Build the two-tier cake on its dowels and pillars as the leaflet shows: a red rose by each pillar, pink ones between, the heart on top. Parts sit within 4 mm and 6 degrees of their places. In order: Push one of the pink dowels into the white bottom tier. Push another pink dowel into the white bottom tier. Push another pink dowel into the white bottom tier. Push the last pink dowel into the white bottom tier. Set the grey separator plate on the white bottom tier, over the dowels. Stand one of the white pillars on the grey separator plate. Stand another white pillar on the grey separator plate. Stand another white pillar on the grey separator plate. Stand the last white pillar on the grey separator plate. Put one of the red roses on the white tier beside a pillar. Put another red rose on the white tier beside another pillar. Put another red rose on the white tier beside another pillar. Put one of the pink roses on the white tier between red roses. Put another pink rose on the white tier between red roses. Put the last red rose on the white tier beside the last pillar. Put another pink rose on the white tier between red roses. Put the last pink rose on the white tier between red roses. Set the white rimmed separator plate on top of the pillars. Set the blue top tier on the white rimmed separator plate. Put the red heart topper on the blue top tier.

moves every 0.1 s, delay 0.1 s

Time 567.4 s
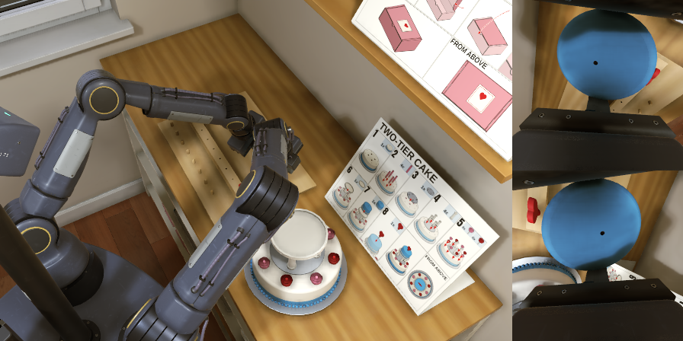C550 R517766469524593529558462572000e500674380 L495766487523593530443538427000e411677451

R493475458 L501475451499502500500
R499475458 L506475451
R503474459500501501500 L510475451
R506474459 L513474452
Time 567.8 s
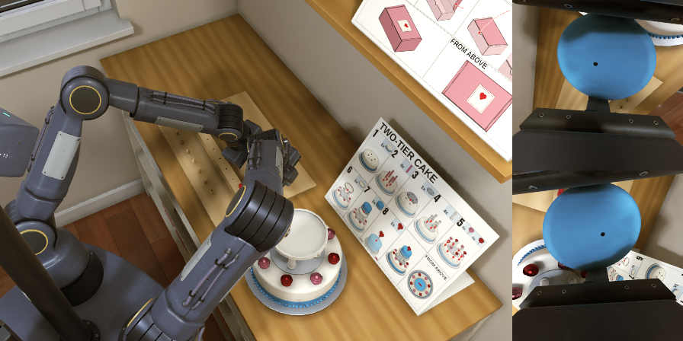C550 R517756451524593529558462572000e497665362 L495757469523593529442537428000e409670443

R509475460 L515475454500501499500
R511475460 L517475454
R513476462 L519476455
R514477462500500500500 L520477455500502500500
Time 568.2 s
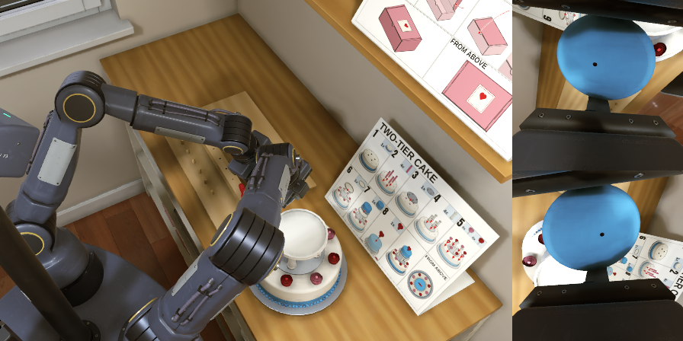C550 R523747434524593529559463572000e491660346 L501747452523593530442538428000e413668435

R515480460 L521480454
R515489462 L521489456e519507483
R515500464500501500500 L520501458
R510516474 L515516468
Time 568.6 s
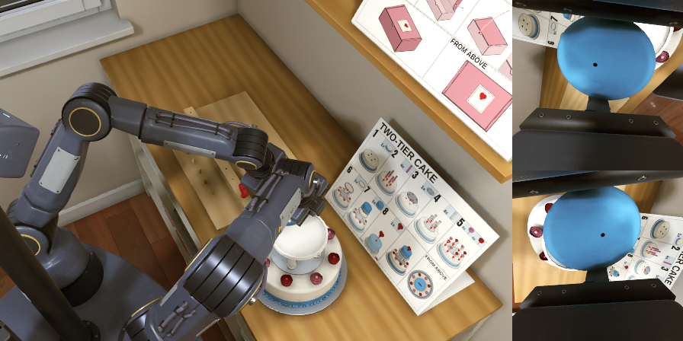C550 R531742417524593529559463571000e484657335 L509742436523593530441538428000e420670427

R505526483 L510526477
R500524493 L505524487
R497515499 L502515493
R495506501 L500506495
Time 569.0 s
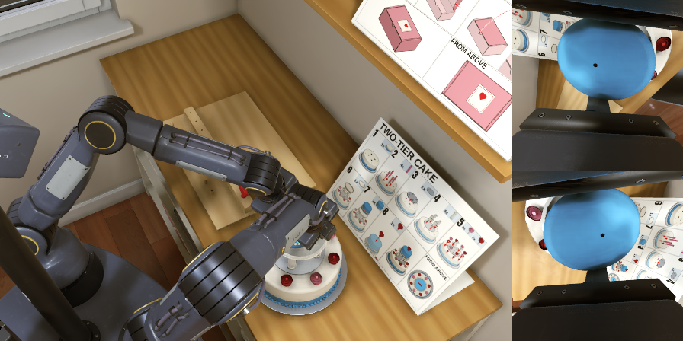C550 R534751411524593528560463571000e486657336 L513751429523593530441537428000e425673425

hold
hold
hold
hold
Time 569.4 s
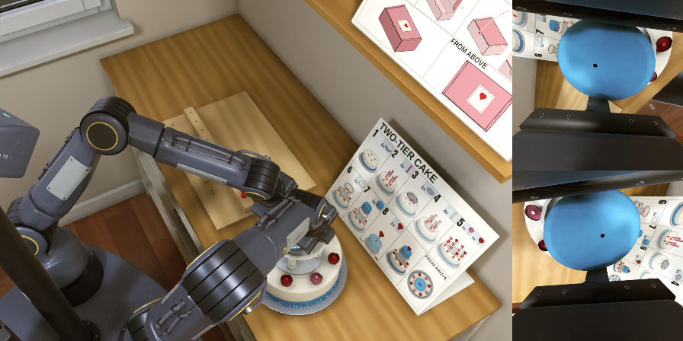C550 R534753411524593528560463571000e486657336 L513753429523593529441537428000e425673425

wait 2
R497500502 L500500497
R497503503 L500503497
R497504502 L500504497
R496504502 L501504497
R496503502 L500503497
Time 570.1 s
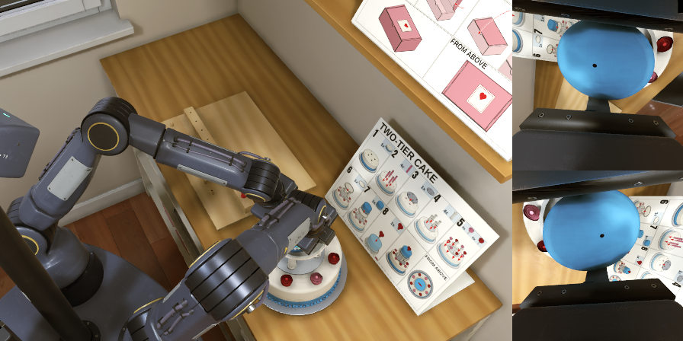C550 R534755411524593528560463571000e487658337 L513755429523593529441538428000e426674425

R496503502 L500503497
hold
hold
hold
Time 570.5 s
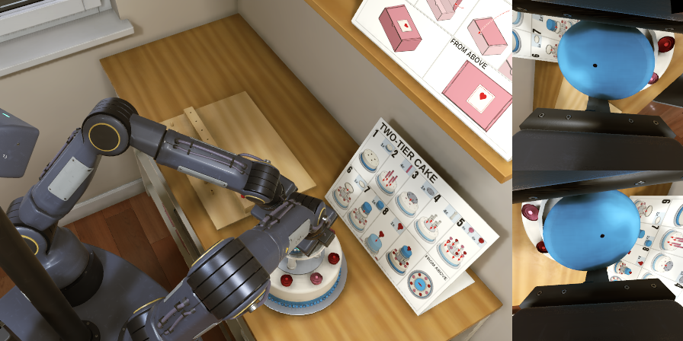C550 R534756411524593529560463571000e487658337 L513756429524593530441538429000e426674425

R499500500 L497500499
R502500497 L494500502
R507499493 L490500506
R509500490 L488500509
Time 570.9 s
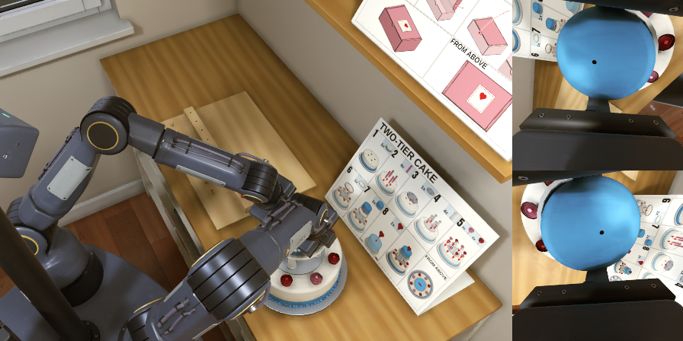C550 R535756410524593529560463571000e488658337 L512756429524593529441538429000e425674425

R509499491 L488499509
R505497494 L491497506
R502491497 L494491504
R500483499 L495485505499499500500
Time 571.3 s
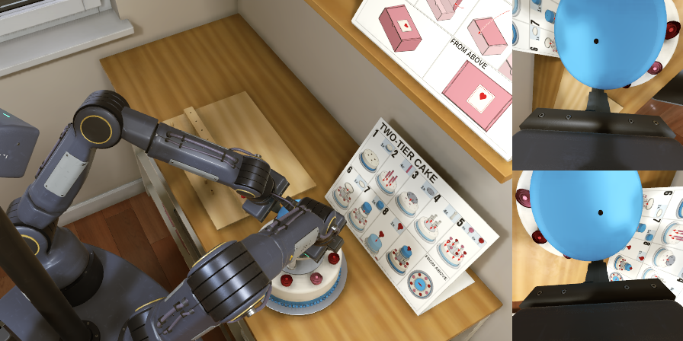C550 R539755407524593529560463571000e487658336 L508755433524593529441538429000e421671428

R499468500 L489480516498494501500
R499456501500501500540 L482481529497489502500
R499453505501504501540 L474489538496486503500
R501456511501507503540 L468498540494483504500
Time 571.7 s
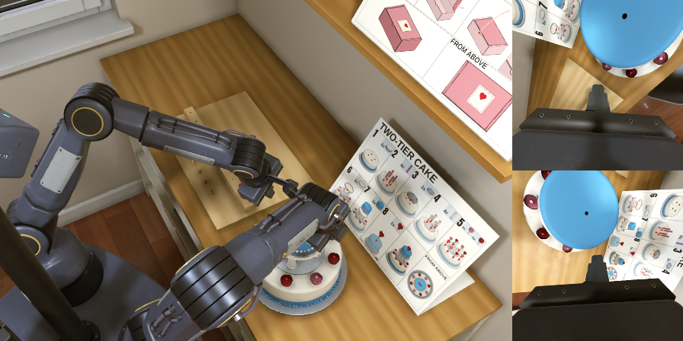C550 R539739408524593529562463569000e481656332 L501748443518594528450533420000e416669432

R503469518501511504540 L462504535493481504500
R505484522501515505540 L459505528494481503500
R506497525502517506540 L455504522494482502500
R506506525503518506527 L453503516493482502500
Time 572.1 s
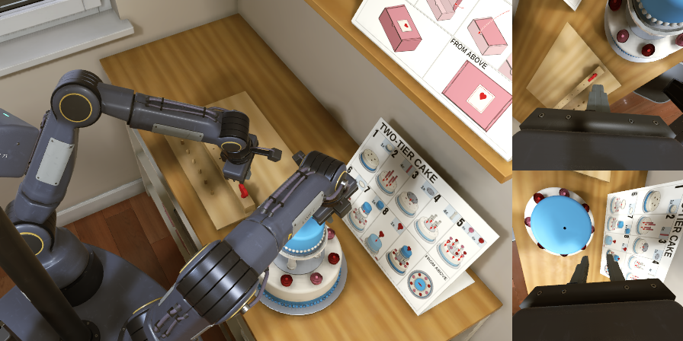C550 R541731416522594526577467555048e486658337 L485750455507597522472523407000e407666438

R506511526503518506500 L452503512493481502500
R506512526503517505500 L452504509493481502500
R506512526504517505500 L451504507493482501500
R506512526504517505500 L449503506493482500500
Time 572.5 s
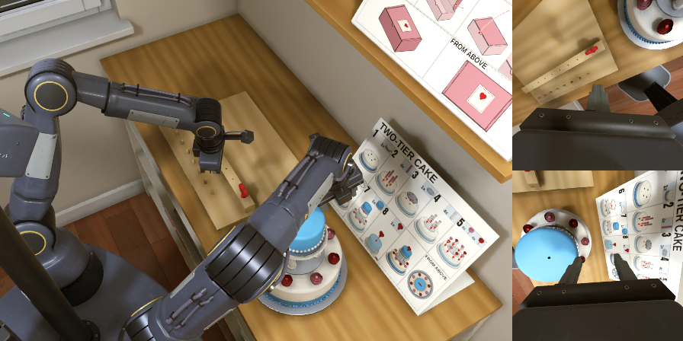C550 R544736426521595524589471535060e493660344 L468752459501599514495515401000e397662440

R506512526505517505500 L449503505493482500500
R506512527505517504500 L449503504493482500500
R506512526505517504500 L451503505494483499500
R504512526505517503500e512512522 L456502506495486499500
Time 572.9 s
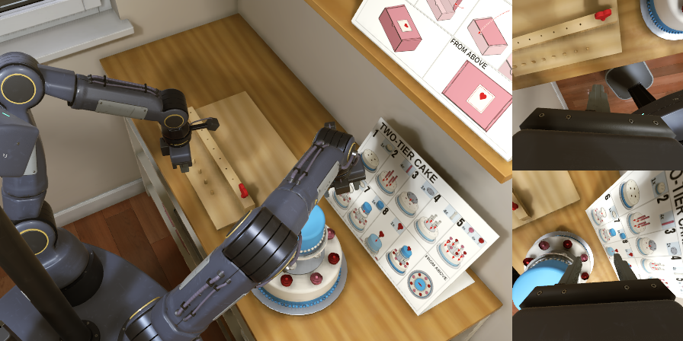C550 R547742439520595525597478507060e500666357 L444754462500600504524504403000e378657439

R502512525506517503500e509511520 L467501505496490500500
R500511523506517503500 L480500504498495500500
R496512521506517503500 L490500502
R492512519507517502500
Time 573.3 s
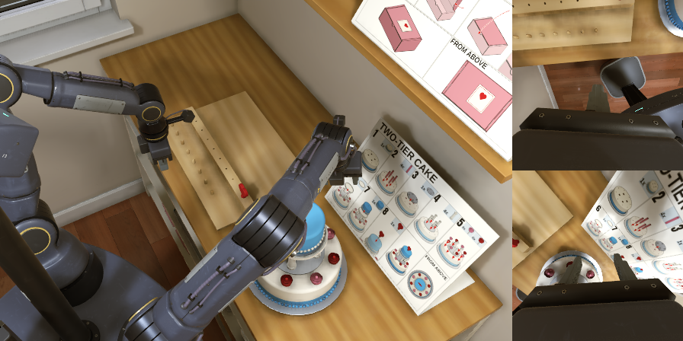C550 R547747449522594527597483481060e502669365 L435754463500600500533500406000e371656437

R486512516507516501500
R480511513507516501500 L499499499
R472511509506516501500
R465511505506517501500
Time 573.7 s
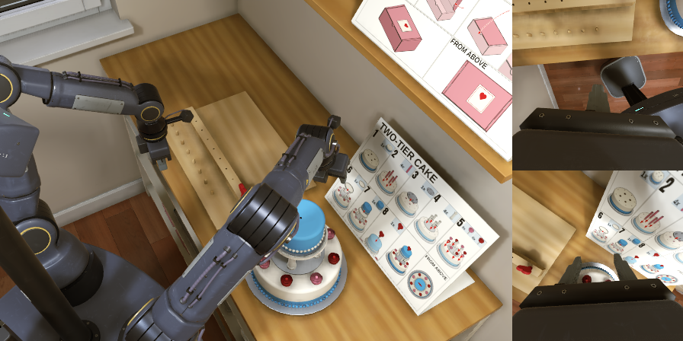C550 R539753455527591530589488457060e498668370 L434754463500600500533500406000e371656437

R458513502506516500500
R452516501506515500500
R453522506505512500500
R459529512504509500500
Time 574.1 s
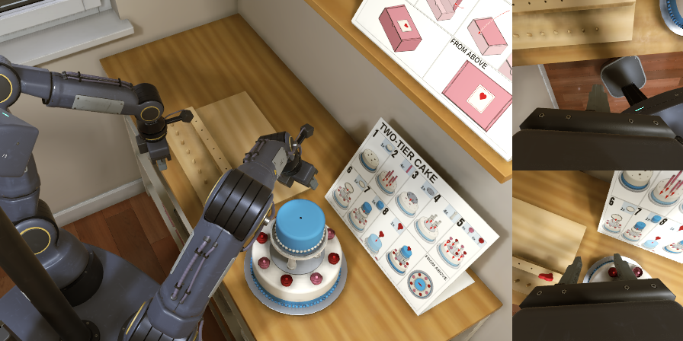C550 R521760456534589531578492438060e487663375 L434754463500600500533500406000e371656437

R470533517502506500500
R478532518501504500500
R487523514
R493514508
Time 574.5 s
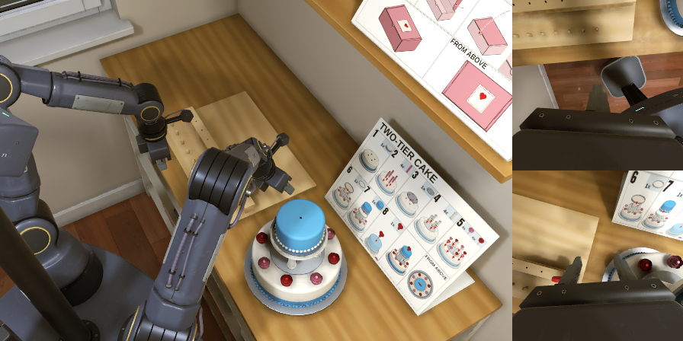C550 R511773463536588531574493433060e481667388 L434754464500600500533500405000e371656437

R497506503
hold
hold
hold
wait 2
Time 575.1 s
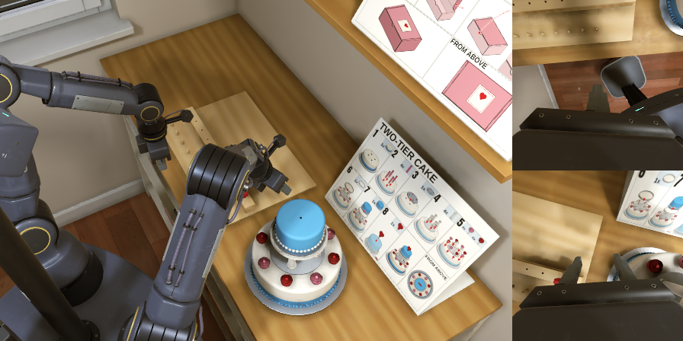C550 R511774464536588531574493433060e480668390 L434754463500600500533500406000e371656437

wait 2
R500499499 B496502500
B485507501
B471514501
R496497497501500499500 B461518501
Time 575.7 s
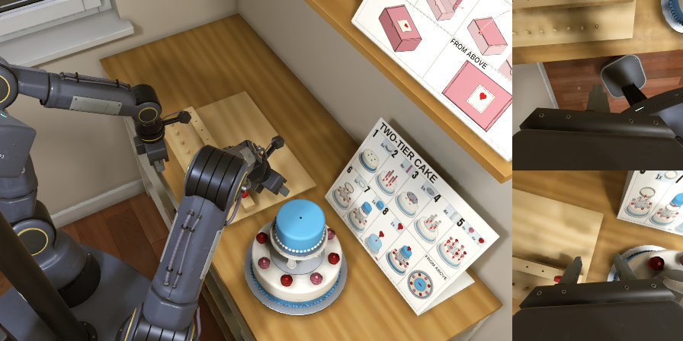C550 R506775462535588531574493434060e475668387 L429754461499600500533500406000e365656434

B462518501
B471514501
B486507500
hold
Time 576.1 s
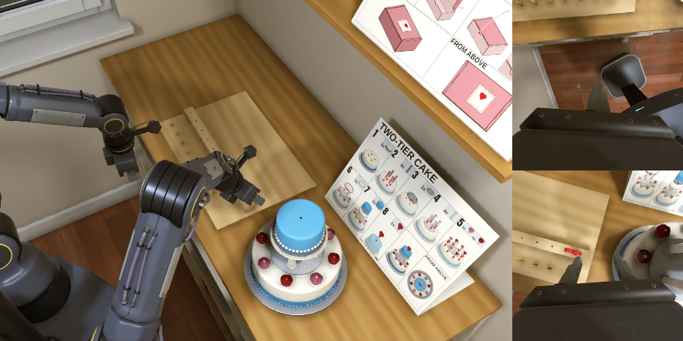C550 R492774455536588532574493434060e463668381 L416754454500600500533500406000e353656428

hold
hold
hold
hold
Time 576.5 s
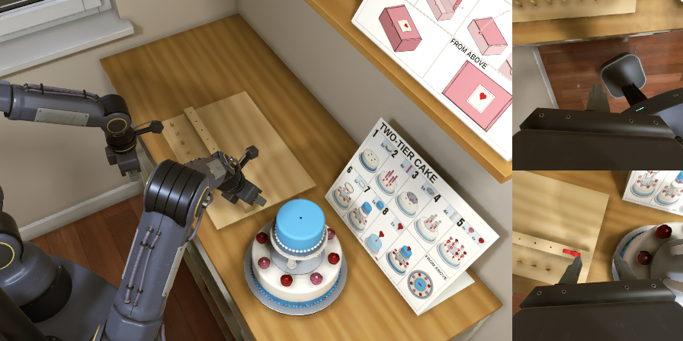C550 R493774455536588531574493434060e463668381 L417754454500600500533500406000e354656428

hold
hold
R504499503501501500500
R509498508501503500500
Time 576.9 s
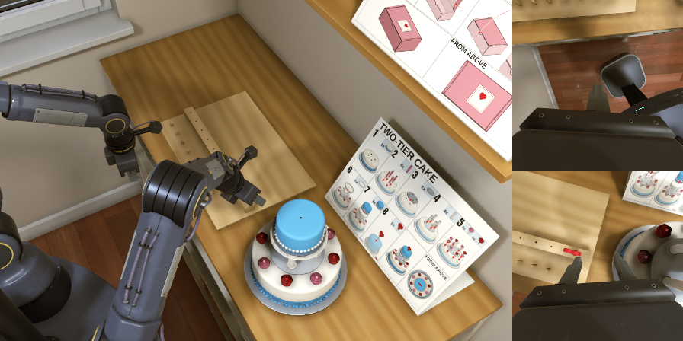C550 R494774456536588532574494433060e463668381 L417754454500600500533500406000e354656428

R515497517502506499500
R517497524503509499500
R509496526505512499500
R497495522506513498500
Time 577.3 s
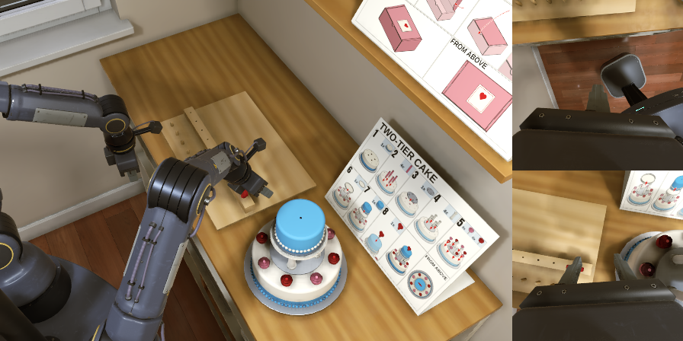C550 R499774463540587530567495426060e464672385 L417754454500600500533500406000e354656428

R481494515505514497500
R471497509505513497500
R472506505504510498500
R479514502503507498500
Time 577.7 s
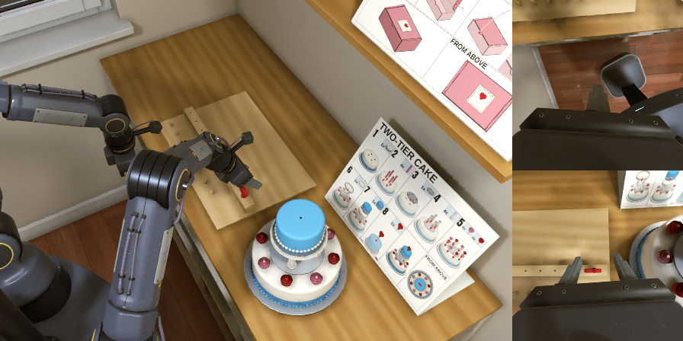C550 R490773470549583528551500414060e450674394 L417754454500600500533500406000e353656428

R488516500501505499500
R494512499
R499506499
hold
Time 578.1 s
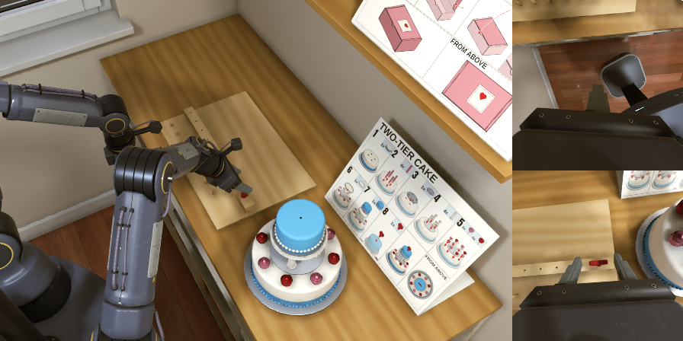C550 R487779470551582527547500412060e445677398 L417754454500600500533500406000e354656428

hold
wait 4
R501504499
R502509500
R502512500
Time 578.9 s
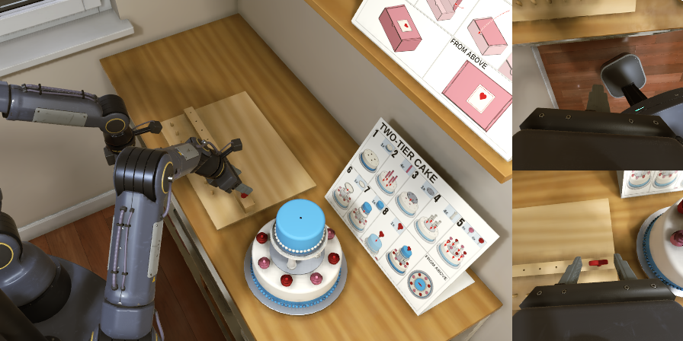C550 R487780470550582527547500412060e445678399 L417754454500600500533500406000e353656428

R501513500
R500514499
R500514499
R500512499
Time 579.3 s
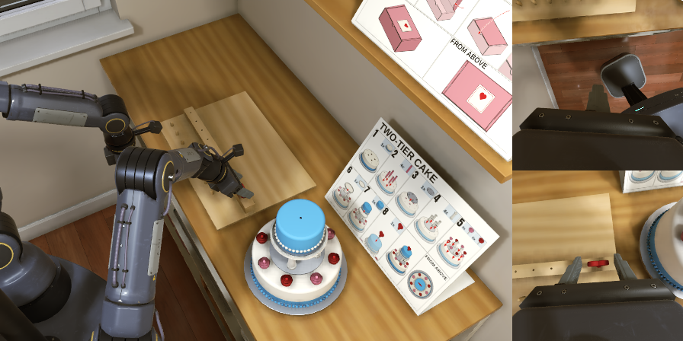C550 R487785471550582527547500412060e445681401 L417754454500600500533500406000e354656428

R500509499
R500504499
hold
hold
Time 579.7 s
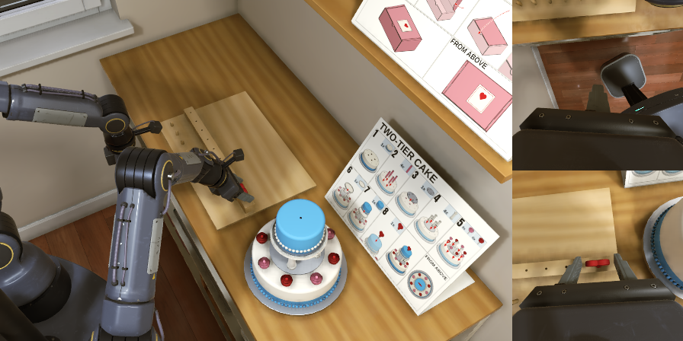C550 R488789471551582527547500412060e444683403 L417754454500600500533500406000e353656428

R500500499501500500496
hold
hold
hold
R499499498500500500496
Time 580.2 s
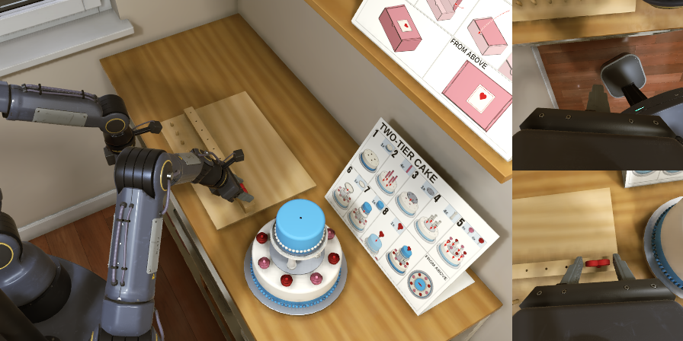C550 R488789471551582527547500412056e444683403 L417754454500600500533500406000e353656428

hold
R500499499500500500496
hold
R500499499500500500496
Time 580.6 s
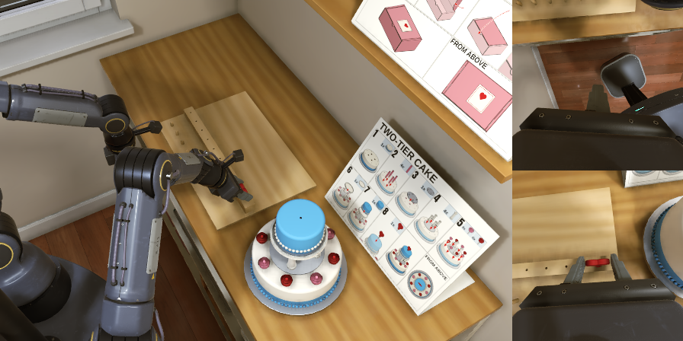C550 R488789471551582527547500412048e444683403 L417754454500600500533500406000e353656428

hold
R500499499500500500496
hold
R500499499500500500496
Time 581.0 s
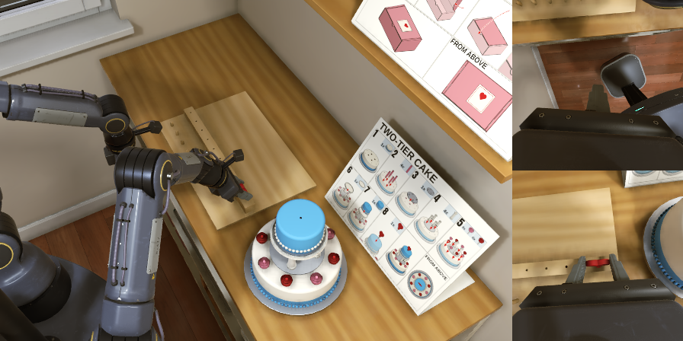C550 R488789471551582527547500412043e444683403 L417754454500600500533500406000e354656428

hold
R499496499500500500496
R500490499
R500481499500500500505
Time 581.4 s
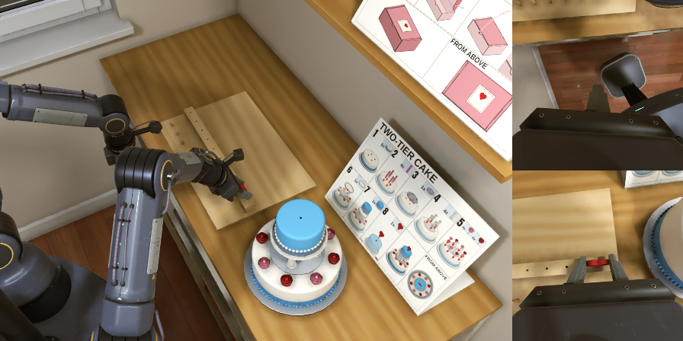C550 R487787471551582527547500412041e444682402 L417754454500600500533500406000e353656428

R501473498e509486487
R502465495e511481481
R505457491
R509454485
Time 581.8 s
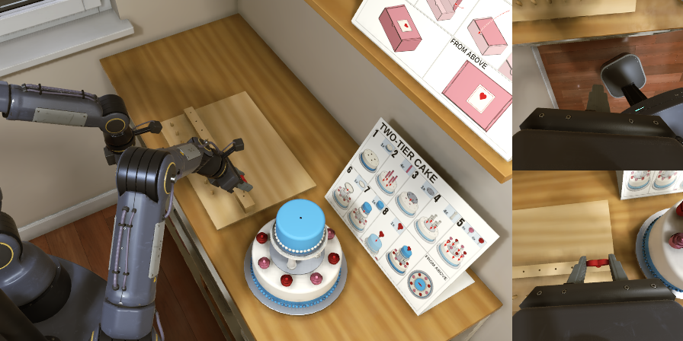C550 R488774469551582527547500412041e448674395 L417754454500600500533500406000e354656428

R513452479
R517455473
R519459470
R521462468500501500500
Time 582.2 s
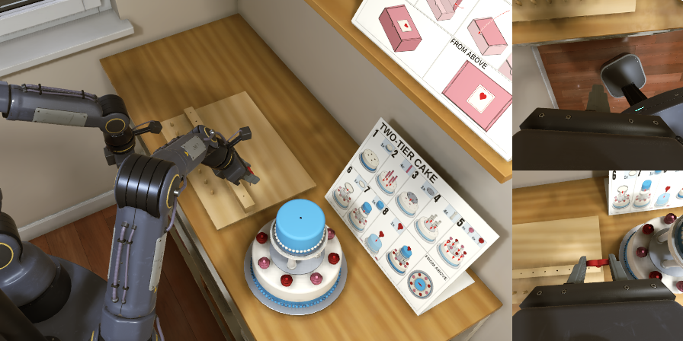C550 R495755459550582527547500412041e453663379 L417754454500600500533500406000e354656428

R521464467
R522465465
R523465465
R523467464
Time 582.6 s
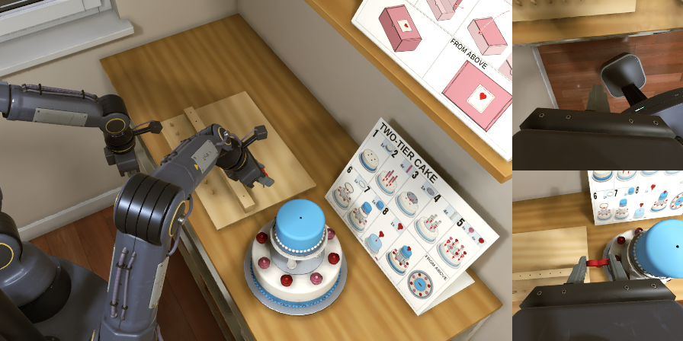C550 R504741445550582527547501412041e457657362 L417754454500600500533500406000e354656428

R524468463500501500500
R524472462
R526475459
R524484461499501500500
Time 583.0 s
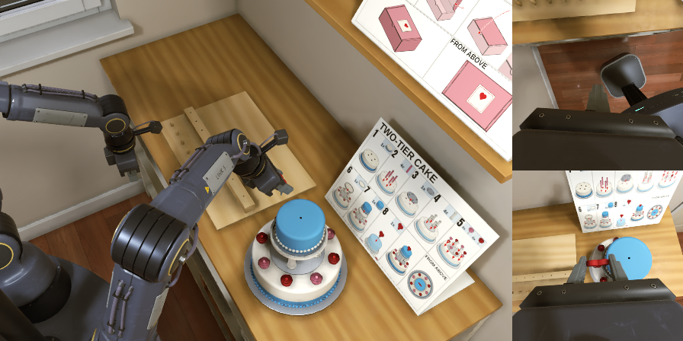C550 R515729430550582527546501411041e460654345 L417754454500600500533500406000e354656428

R523493464
R517502473
R509507485
R503507493
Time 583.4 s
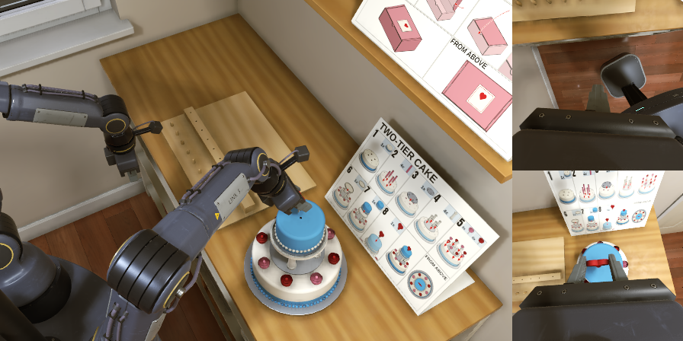C550 R522728419551582526545500411041e461654337 L417754454500600500533500406000e354656428

hold
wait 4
R499499500
hold
hold
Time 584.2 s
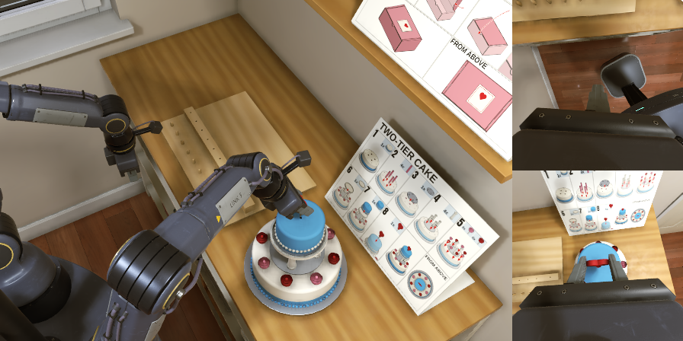C550 R523730418551582526545500411041e461654337 L417754454500600500533500406000e354656428

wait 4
R500502500501501499500
R501505501
R500506501
R500505500
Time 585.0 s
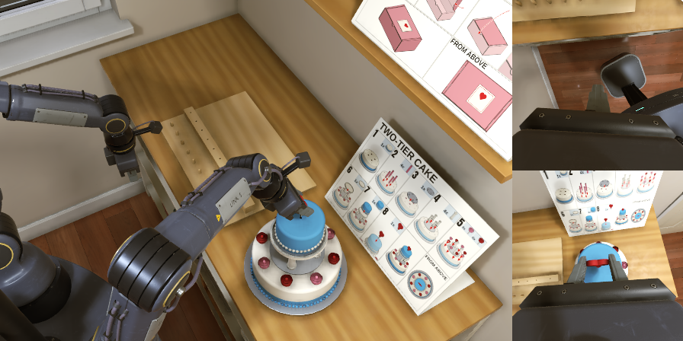C550 R523732419552582526545500410041e461654338 L417754454500600500533500406000e354656428

R499505499
R499506499
hold
hold
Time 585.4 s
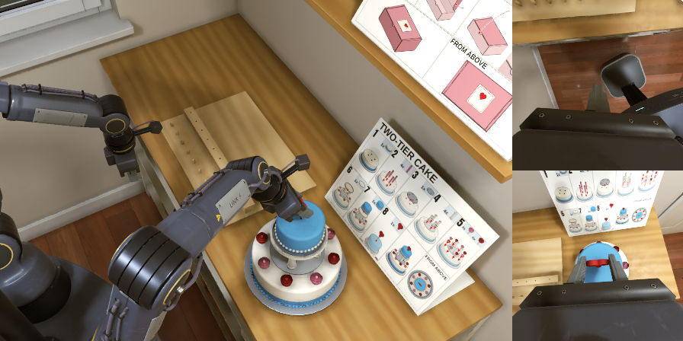C550 R523733419552581526545500411041e461654339 L417754454500600500533500406000e354656428

hold
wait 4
R500497499
R500494499
R499493499
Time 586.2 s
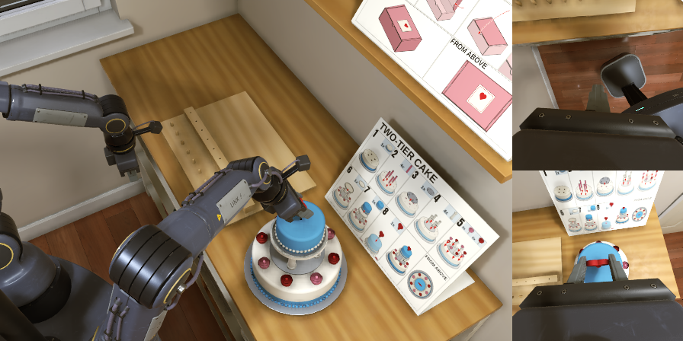C550 R524733419552582526545500410041e461654339 L417754454500600500533500406000e354656428

R499493500
R499495500
hold
hold
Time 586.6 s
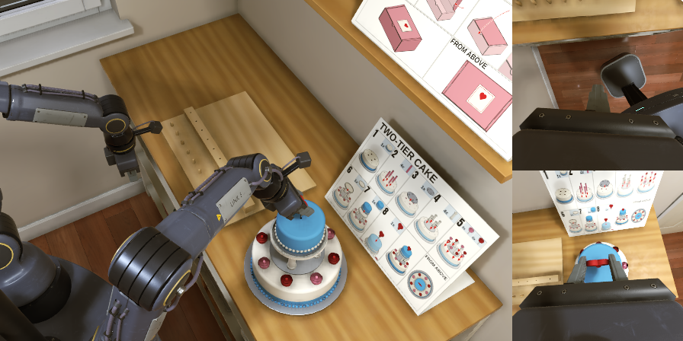C550 R524731419552582526545500410041e461654338 L417754454500600500533500406000e354656428

R499500499
R499501498
R500503498
R500504499
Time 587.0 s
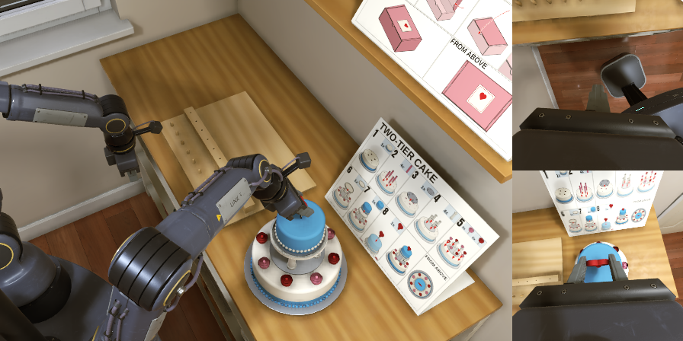C550 R523732419552582526545500410041e461654338 L417754454500600500533500406000e354656428

R499504499
R499503499
R499502499
hold
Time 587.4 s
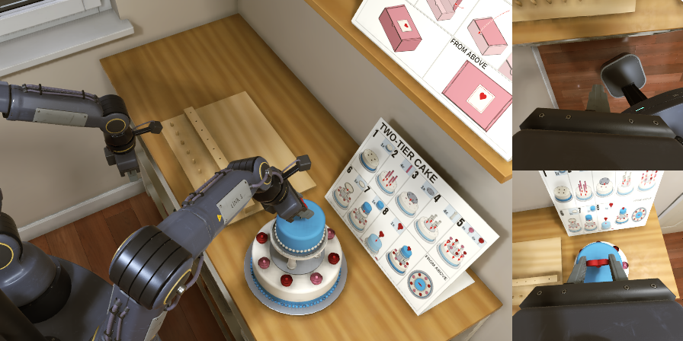C550 R524733419552582526545500410041e461654339 L417754454500600500533500406000e354656428

hold
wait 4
R499503499 L499499499500500500540
R499507499 L499499499500500500540
R499510499 L499499499500500500540
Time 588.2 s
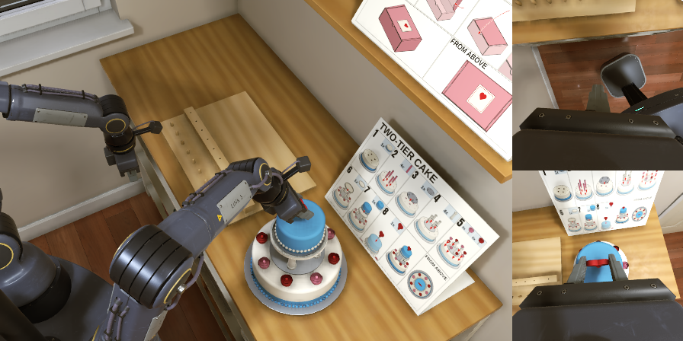C550 R524735419552582526545500410041e461654340 L417754454500600500533500406000e354656428

R499508500500500500515 L499500499500500500540
R499505499 L499500499500500500540
L499500500500500500540
L499499500500500500540
